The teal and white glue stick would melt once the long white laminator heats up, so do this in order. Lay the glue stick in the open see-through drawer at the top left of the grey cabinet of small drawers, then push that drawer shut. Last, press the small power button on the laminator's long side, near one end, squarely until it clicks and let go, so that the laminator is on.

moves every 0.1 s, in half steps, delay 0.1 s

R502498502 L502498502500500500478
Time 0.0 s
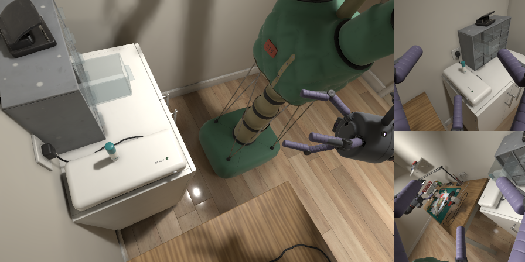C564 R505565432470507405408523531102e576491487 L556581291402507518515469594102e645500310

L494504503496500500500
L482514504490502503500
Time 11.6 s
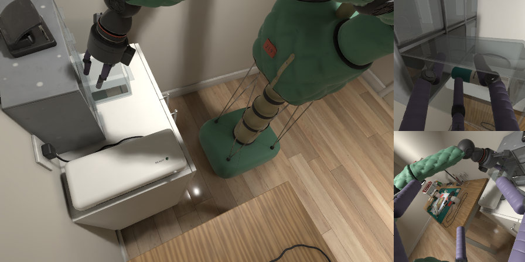C564 R505566432470507405408523531102e576491487 L450629347460591488558535573044e557545353

L558398518498508502500
L587416521498510502500
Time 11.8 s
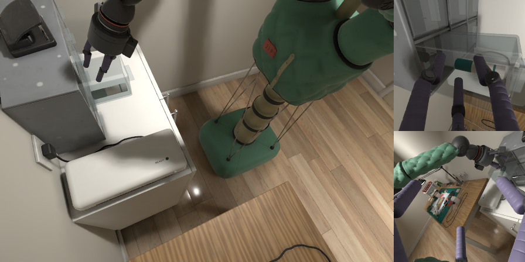C564 R505566432470507405408523531102e576491487 L452621348459590488559536573044e560537352

L613448524496512502463
L625484524498512502500
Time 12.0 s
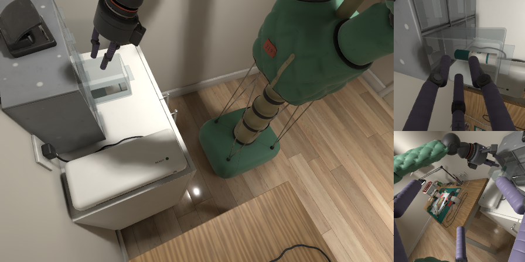C564 R505566432470507405408523531102e576491487 L458613350458590489560537571021e565525351

L607532520498512502500
L574568514498512502500
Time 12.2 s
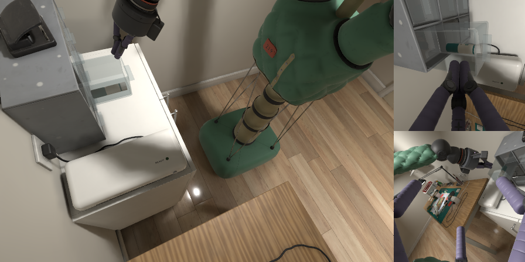C564 R505565432470507405408523531102e576491487 L468611352456589489562539568002e572515349

L539578506
L516564502500506500500
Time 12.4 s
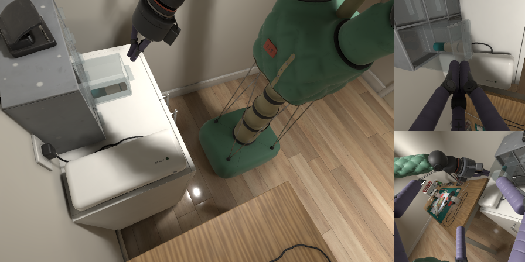C564 R505565432470507405408523531102e576491487 L476616353455589490564540565002e575513347

L506536499
hold
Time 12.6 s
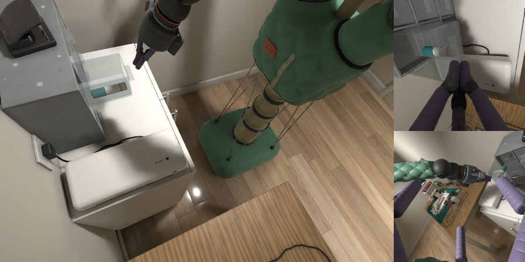C564 R505566432470507405408523531102e576491487 L477622354455589491565540564002e574515347

hold
hold
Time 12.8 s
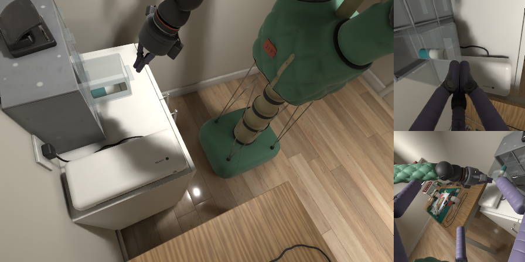C564 R505566432470507405408523531102e576491487 L477625354455589491566540564002e573516346

hold
hold
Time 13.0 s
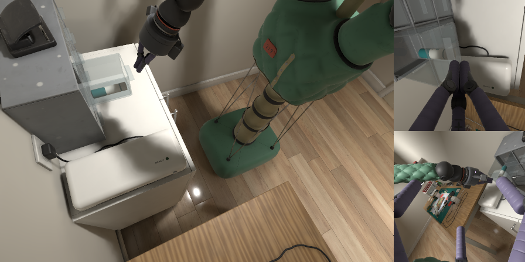C564 R505566432470507405408523531102e576491487 L477625354455589491566540564002e573516346

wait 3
L502498500
L502498500
hold
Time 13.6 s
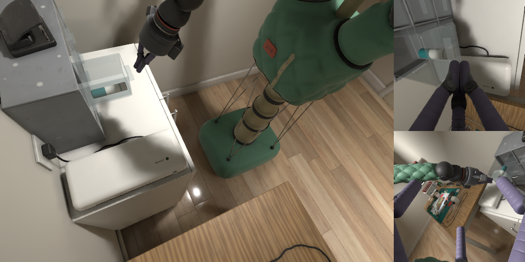C564 R505566432470507405408523531102e576491487 L477625354455589491566540564002e573516346

hold
L489496491500500502500
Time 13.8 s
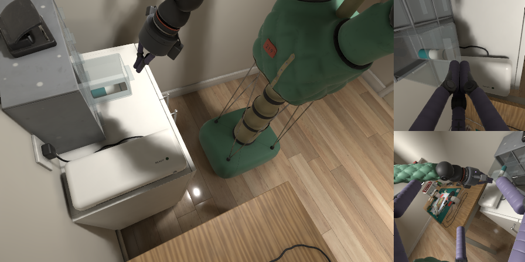C564 R505566432470507405408523531102e576491487 L477625354455589491566540564002e573517346

L472496483
L453496475498500504500
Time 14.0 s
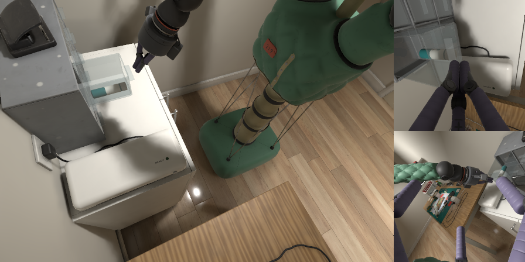C564 R505565432470507405408523531102e576491487 L476625353454588491566540564002e573517346

L438496469
L425494462498500504500
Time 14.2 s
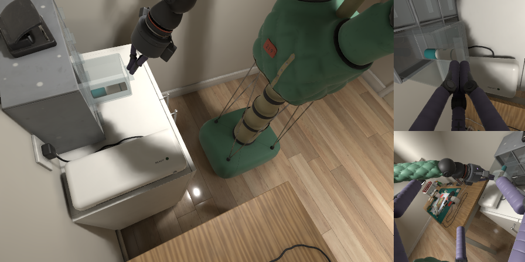C564 R505566432470507405408523531102e576491487 L471625351454588491565541564002e571519346

L415494457
L408494454500500504500
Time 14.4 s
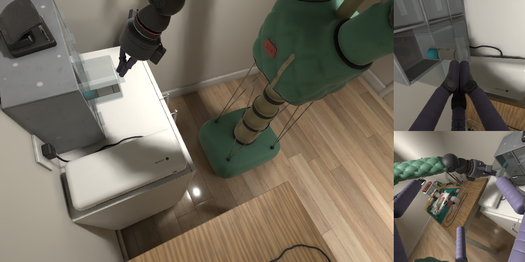C564 R505566432470507405408523531102e576491487 L464625348453588491565541563002e568523346

L411496455499500506500
L425496462
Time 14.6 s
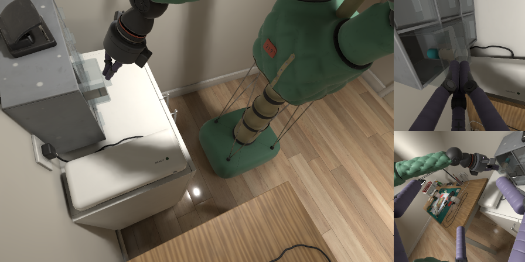C564 R505566432470507405408523531102e576491487 L456624344453588491565541564002e565530346

L445496472
L462496480
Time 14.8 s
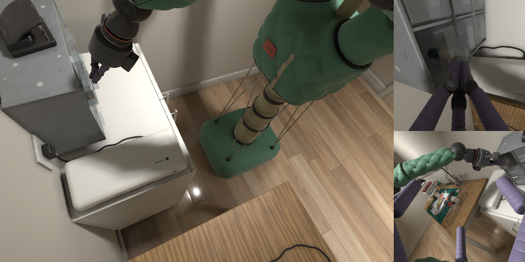C564 R505566432470507405408523531102e576491487 L449625341452587491565543563002e561537347

L472496485
L485496490
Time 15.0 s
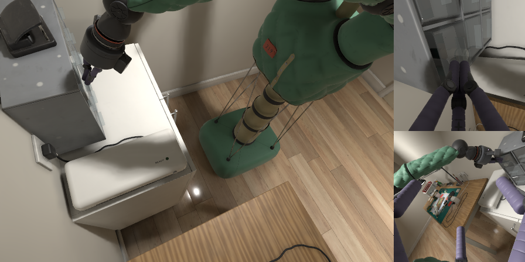C564 R505566432470507405408523531102e576491487 L446625339451587490564543563002e559542348

hold
hold
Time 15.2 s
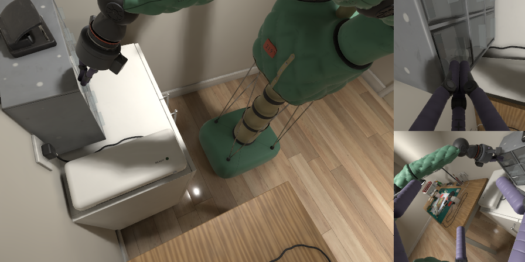C564 R505566432470507405408523531102e576491487 L444624338451587490564543563002e558545348

hold
L518500500504498502500
L536506502510496503500
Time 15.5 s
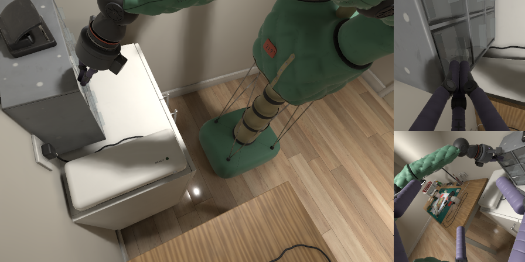C564 R505566432470507405408523531102e576491487 L444624338451587490564543563002e558546348

L567516503519494504500
L593522500526494503500
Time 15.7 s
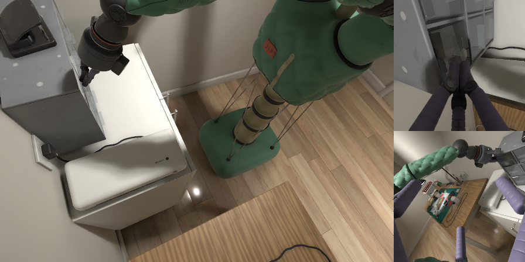C564 R505566432470507405408523531102e576491487 L446625338450586492563543565002e559543347

L607532486535492504500
L607542468539490504500
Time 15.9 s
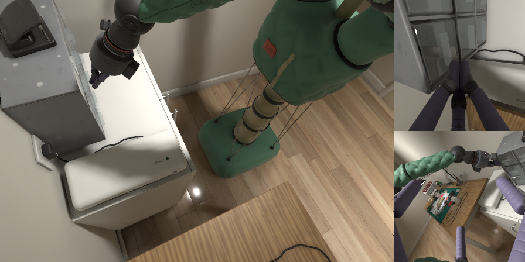C564 R505566432470507405408523531102e576491487 L455628339449586498561537570002e565533339

L592546454539490506500
L574546444535492504500
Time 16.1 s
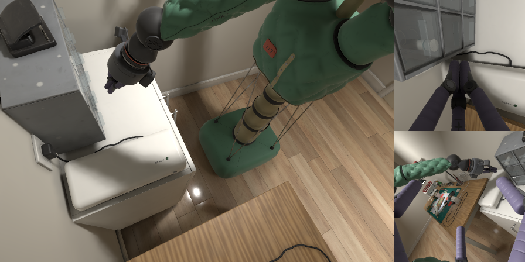C564 R505565432470507405408523531102e576491487 L462631337448585505559532574002e568531336

L564544439533492504500
L561544435535492504500
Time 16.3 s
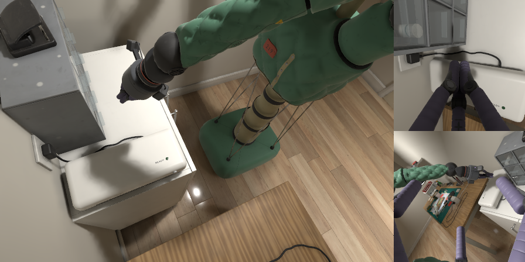C564 R505565432470507405408523531102e576491487 L469635332447584512556524579002e571531329

L563544431535490506500
L568546426539490508500
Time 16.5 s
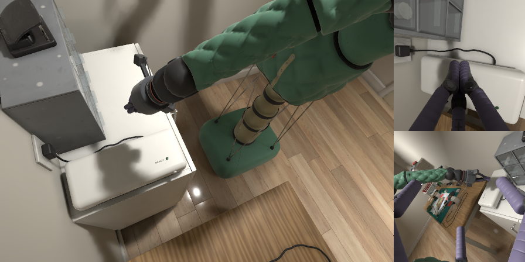C564 R505566432470507405408523531102e576491487 L474639327446582519554517582002e574533323

L572550422541490508500
L575552417541490508500
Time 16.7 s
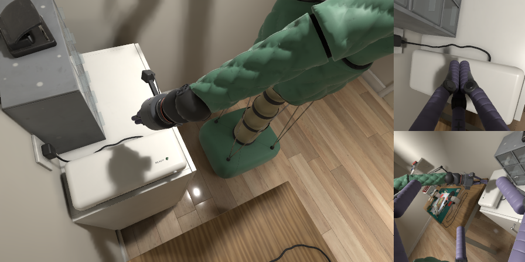C564 R505566432470507405408523531102e576491487 L479644320444578526551508585002e578536316

L575554417541488508500
L577554417543488507500
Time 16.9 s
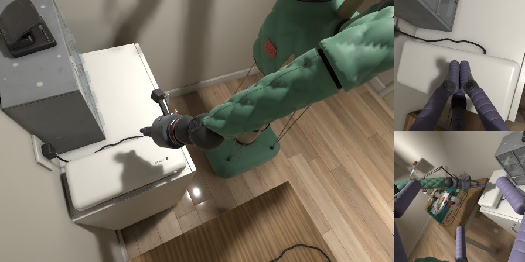C564 R505565432470507405408523531102e576491487 L486648313441573534549498587002e582542310

L577556417543488507500
L575556417543488507500
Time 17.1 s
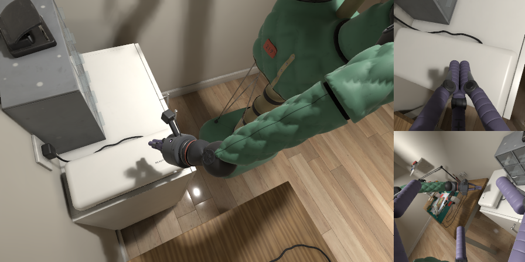C564 R505565432470507405408523531102e576491487 L492653306438567541545488588002e586548303

L574558420543488507500
L567564428543488507500
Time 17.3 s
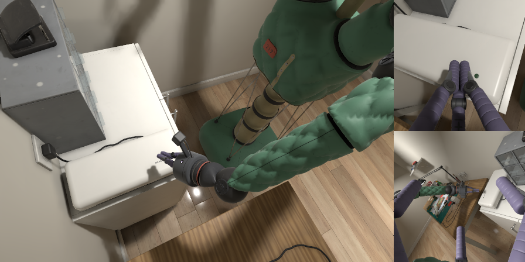C564 R505565432470507405408523531102e576491487 L499658298435560547543477588002e590557297

L560572439541488508500
L543582455539490508500
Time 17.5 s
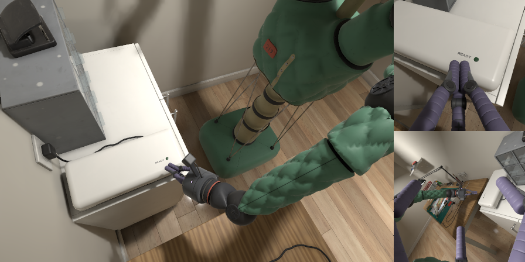C564 R505565432470507405408523531102e576491487 L505664292433552552540467585002e594567293

L531584470537490506500
L517574488529492505500
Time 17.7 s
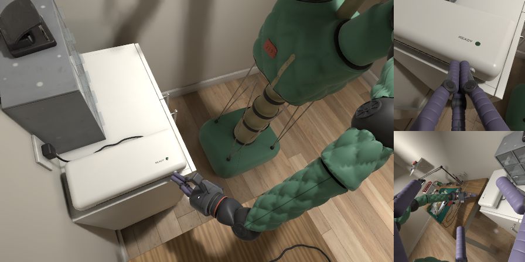C564 R505565432470507405408523531102e576491487 L509671287430544556538457582002e597580292

L508554497521492504500
L502530502
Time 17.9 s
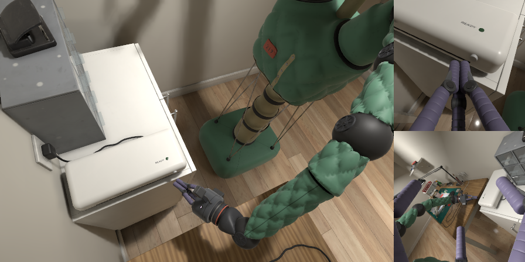C564 R505565432470507405408523531102e576491487 L511679285428537559537449578002e598594294

hold
hold
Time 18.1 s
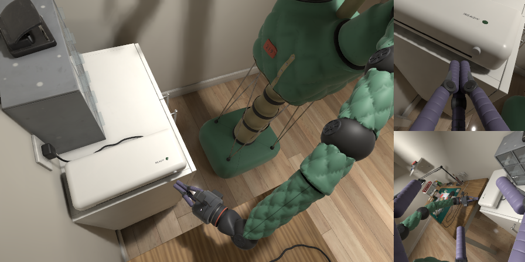C564 R505565432470507405408523531102e576491487 L511682285427534559536446576002e599602297

L502498502500500500500
hold
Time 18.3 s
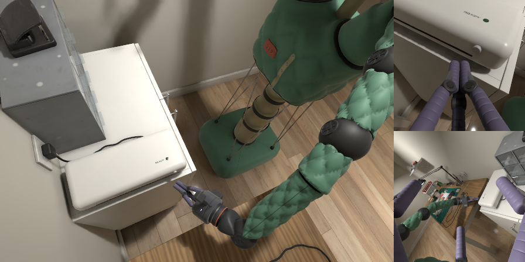C564 R505565432470507405408523531102e576491487 L511683285426534559536446576002e599602297

hold
L497492512
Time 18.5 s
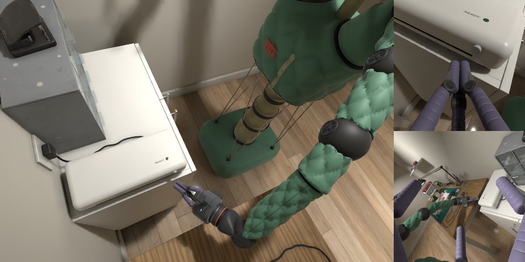C564 R505565432470507405408523531102e576491487 L511683285426534559536446576002e599603297

L492490523
L489490529
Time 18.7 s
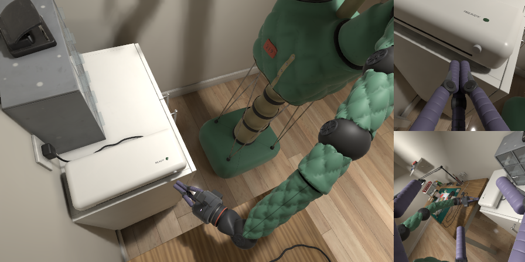C564 R505565432470507405408523531102e576491487 L511683285426534559536446576002e599602297

L489492529
L491496525
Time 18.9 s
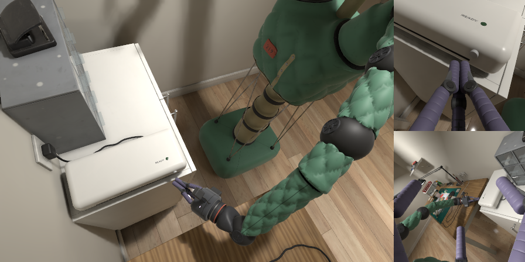C564 R505565432470507405408523531102e576491487 L510682288426534559536446576002e598600296

L494496521
L497496512
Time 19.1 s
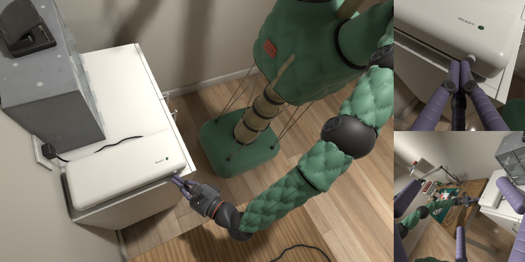C564 R505565432470507405408523531102e576491487 L509682290426534559536446576002e597598297

hold
L501496506
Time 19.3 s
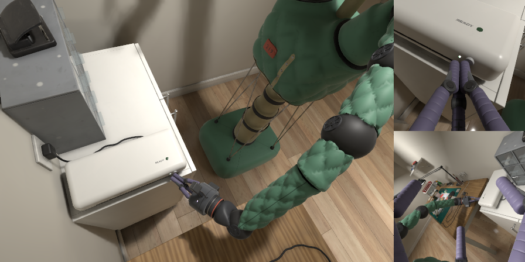C564 R505565432470507405408523531102e576491487 L508682291426534558536446576002e597597296

hold
hold
L507496491
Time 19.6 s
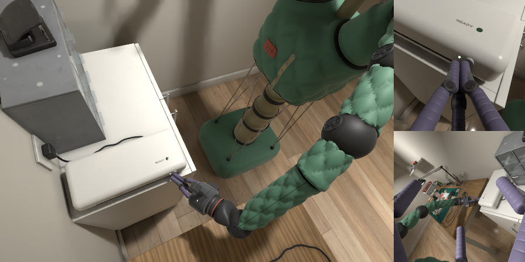C564 R505565432470507405408523531102e576491487 L508682291426534558536446576002e597597296

L515494476
L531478456
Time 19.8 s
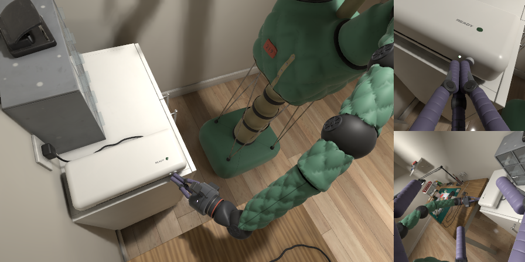C564 R505565432470507405408523531102e576491487 L508682290426534559536446576002e597597296

L548460442500500500540
L560434437500500500540
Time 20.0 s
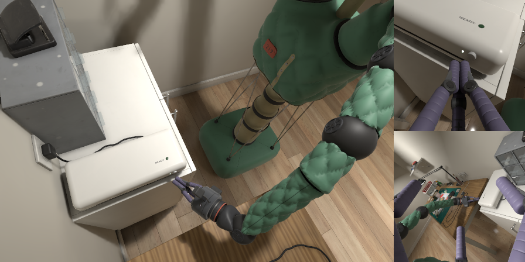C564 R505566432470507405408523531102e576491487 L511681286426534559536446576002e598598296

L564418445500500500540
L563412451500502500540
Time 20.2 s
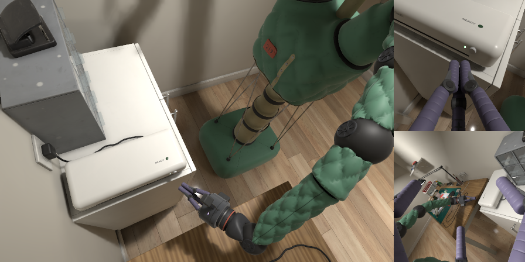C564 R505565432470507405408523531102e576491487 L516675281426534558536446576008e601594292

L556416460500502500540
L545434469502502500540
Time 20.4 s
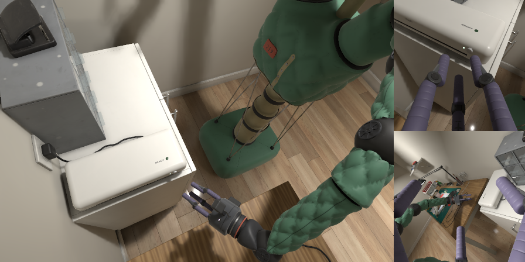C564 R505565432470507405408523531102e576491487 L521668276426534559536446576043e605586288

L530452479502500500536
L517472490
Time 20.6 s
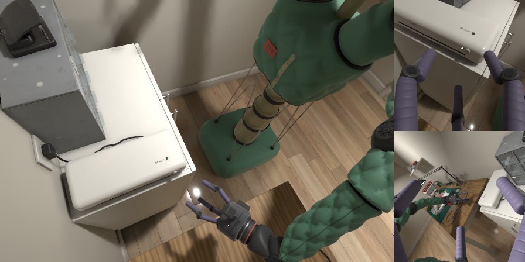C564 R505565432470507405408523531102e576491487 L525662273426534559536446576080e608580286

hold
hold
